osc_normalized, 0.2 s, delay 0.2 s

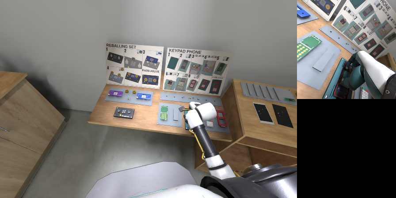R 416 -353 32, 0 1 -100, 94 -34 0, 6, tips 17 32 107, 18 62 108, 7 43 73, -10 41 64, -21 39 58. Base. Camera 63 -20 701, 61 -12 -78, -20 -98 0

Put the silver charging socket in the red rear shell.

[0.313, -0.068, -0.002, 0.007, 0.000, 0.057, 0.90, 0.000, 0.000, 0.000, 0.000, 0.000, 0.000, 0.000, 0.000, 0.000, 0.000, -0.003, 0.006, 0.000, 0.000, 0.000, 0.000, 0.000, 0.000]
